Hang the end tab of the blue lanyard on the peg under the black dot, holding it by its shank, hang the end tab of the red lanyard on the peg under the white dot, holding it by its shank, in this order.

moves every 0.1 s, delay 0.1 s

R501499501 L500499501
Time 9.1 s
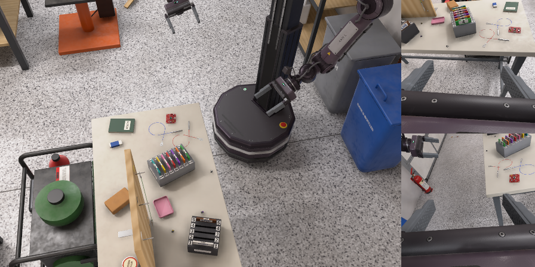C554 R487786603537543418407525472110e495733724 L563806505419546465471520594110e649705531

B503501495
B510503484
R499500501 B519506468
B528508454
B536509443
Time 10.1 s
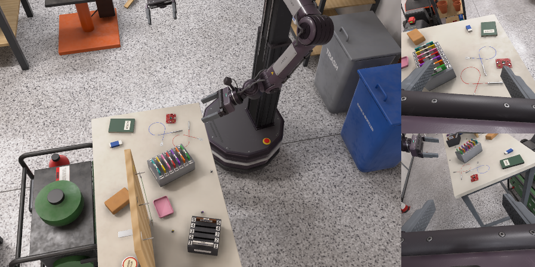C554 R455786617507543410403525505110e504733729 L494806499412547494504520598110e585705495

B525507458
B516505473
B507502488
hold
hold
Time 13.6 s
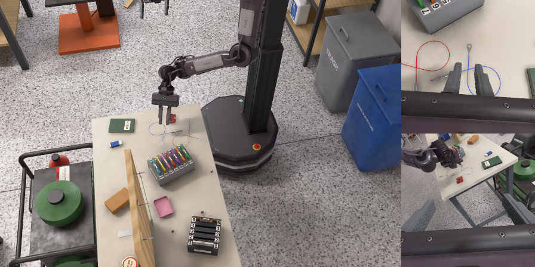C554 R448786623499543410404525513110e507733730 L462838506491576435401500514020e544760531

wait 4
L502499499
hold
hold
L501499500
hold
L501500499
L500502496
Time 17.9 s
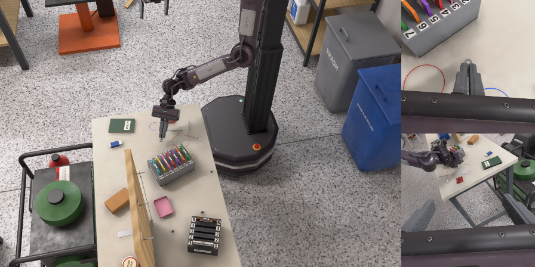C554 R448786623499543410404525513110e507733730 L460842493478569431404498528002e547759529

L505446506485523512500
L506440508485523515500
L508437508485520518500
L509434508486515520500
L510432509488510522500e519484490
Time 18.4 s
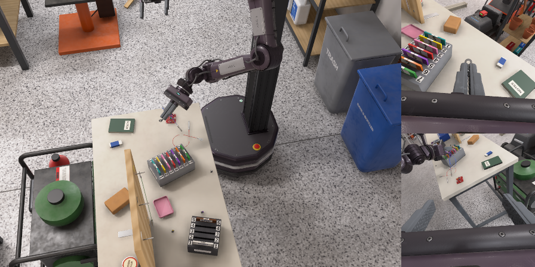C554 R449786623499543410404525513110e507733730 L464812496437540434425490565002e563745510

L510432508489507523500e525493501
L512432507488506523500e530497509
L513432506488505522500e531497512
L513432505488504521500e529497513
L513432500487503519500e528496514
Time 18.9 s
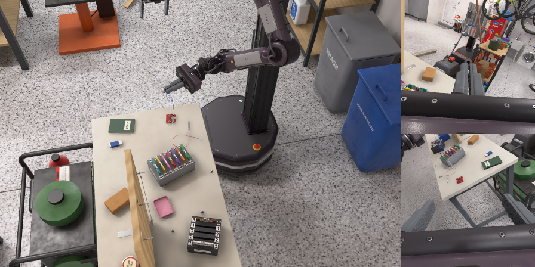C554 R448786623499543410404525513110e507733730 L470772501419492441444477580002e581738511

L512433492485501517500e526496514
L509443482483500514500e520499514
L505460470481498509500e512502512
L502477465483496504500e501503504
L500490467487496501500
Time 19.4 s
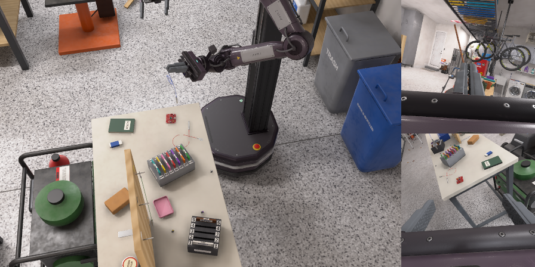C554 R449786623499543410404525513110e507733730 L474744494424459449449487585002e590737516

L498496475491498500500
L499498484495499500500
L501499492498500500500
L501499498
hold
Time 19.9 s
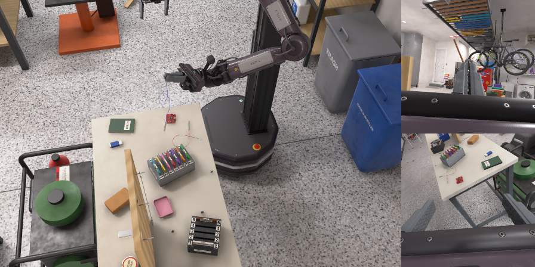C554 R448786623499543410404525513110e507733730 L473742481426450454447500585002e587737514

hold
hold
hold
hold
L502500502
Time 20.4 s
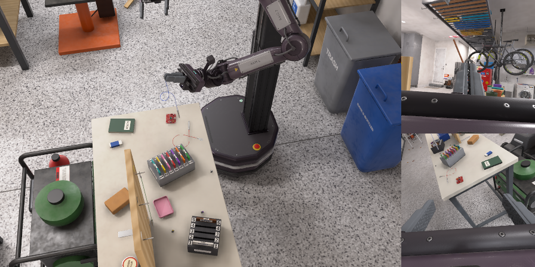C554 R448786623499543410404525513110e507733730 L473742481426451454447500585002e587737514

hold
L501499501
hold
hold
hold
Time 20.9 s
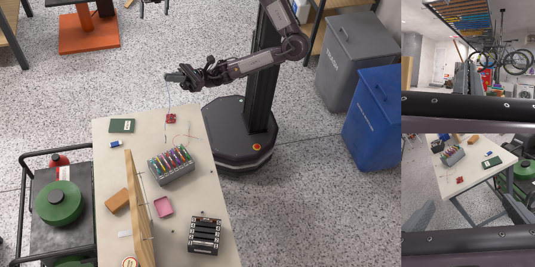C554 R448786623499543410404525513110e507733730 L473742482426450454447500585002e587737514

hold
hold
hold
hold
hold
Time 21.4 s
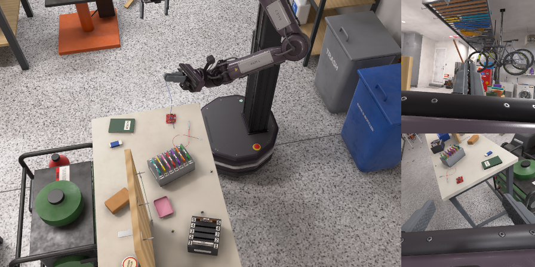C554 R448786623499543410404525513110e507733730 L473742482426450454447500585002e587737514

hold
B498504500
B494513500
L503500499500500501500 B489524500
B485534500
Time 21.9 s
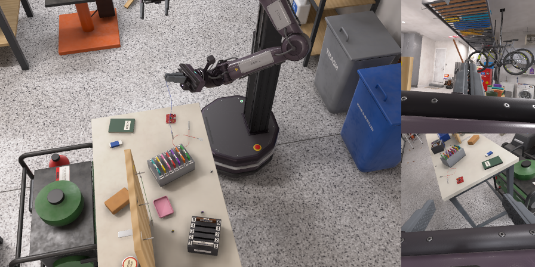C554 R449787622499543410404525513110e508733728 L473741481426450454447500585002e589737512

L505501494 B481543500
B477550499
B476554499
B475555500
B476553500
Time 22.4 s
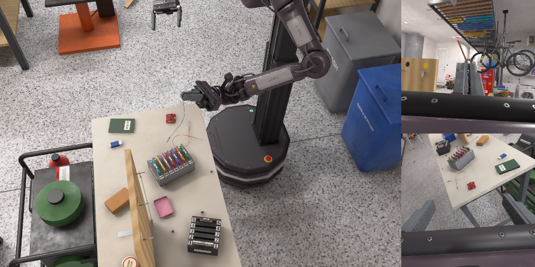C554 R466786599499543410404525513110e524733706 L490742457427450454447500585002e604737490

B477550499
B480545499
B483537500
B488527500
B493517500
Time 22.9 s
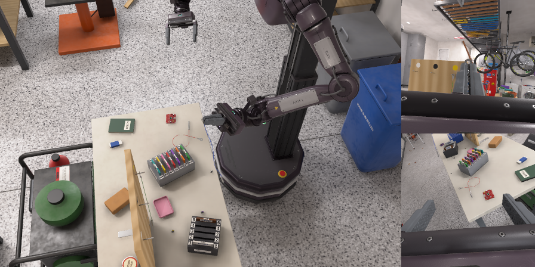C554 R482786575498543410404525514110e541733682 L506742433427450454447499585002e620737467

B498507500
B501506500
B504515500
B506526500
B508536500
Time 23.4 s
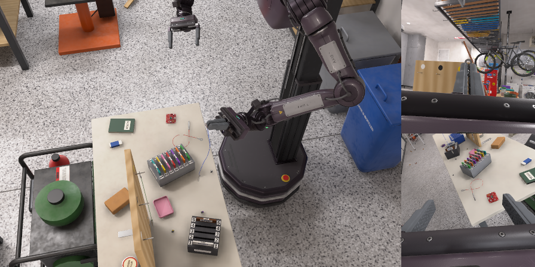C554 R484787571498543410404525514110e543733675 L507741429427450454447500585002e622738460

B510544500
B511551500
B512554500
B513555499
B513553499
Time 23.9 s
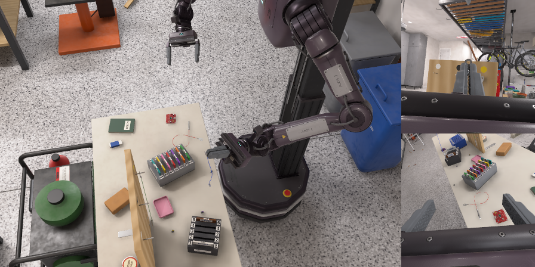C554 R483786539498543410404525514110e542733643 L507742398427450454447500585002e621737427

B512551500
B511547500
B509541500
B507533500
B505524500
